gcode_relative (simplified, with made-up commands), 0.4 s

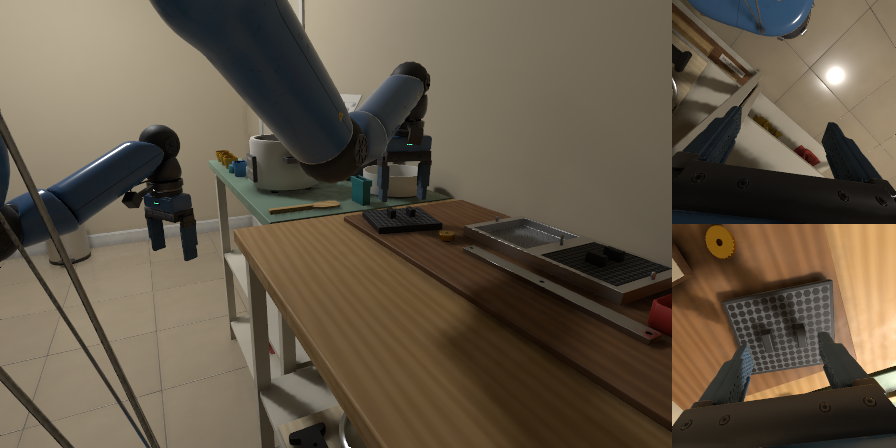R 656 -139 937, 0 0 -100, -76 65 0, 76. L 346 240 819, 0 0 -100, -9 100 0, 94. Base. Camera -90 -515 1150, 76 56 -32, 60 -80 1

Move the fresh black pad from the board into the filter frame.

T1 G91 G1 X-0.9 Y0.7 Z-17.3
